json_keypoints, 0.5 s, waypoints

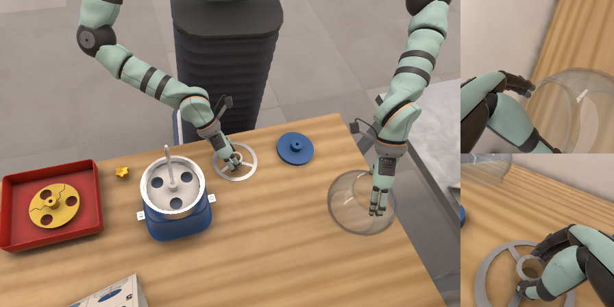R 428 -15 20, -6 47 -88, 99 13 0, 33, tips 13 16 104, 18 62 105, 3 62 105. L 618 281 133, 9 18 -98, -95 32 -3, 81, tips 13 16 100, 18 -93 102, 4 -92 104. Camera 862 -159 825, -48 14 -86, 15 99 8
{"right": {"points": [435.5, -71.6, 125.8, 401.6, -18.6, 20.2, 454.5, -11.6, 20.3], "thumb": [12.5, 15.9, 104.3], "index": [17.7, 61.6, 104.9], "middle": [3.2, 62.0, 104.8]}, "left": {"points": [607.0, 258.6, 250.9, 570.5, 296.8, 132.0, 665.8, 264.6, 135.0], "thumb": [12.7, 15.9, 100.1], "index": [17.6, -93.4, 102.0], "middle": [3.5, -91.8, 104.2]}}

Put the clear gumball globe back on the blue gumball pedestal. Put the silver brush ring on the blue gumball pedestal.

{"right": {"points": [436.3, -71.2, 135.4, 409.8, -17.1, 29.9, 447.8, -12.1, 29.9], "thumb": [13.4, 26.9, 102.3], "index": [17.3, 53.5, 103.9], "middle": [3.1, 57.0, 103.8]}, "left": {"points": [607.1, 258.8, 250.3, 570.8, 297.1, 131.5, 665.4, 265.0, 134.3], "thumb": [12.7, 1.5, 104.1], "index": [17.6, -82.2, 105.3], "middle": [3.5, -83.7, 105.2]}}
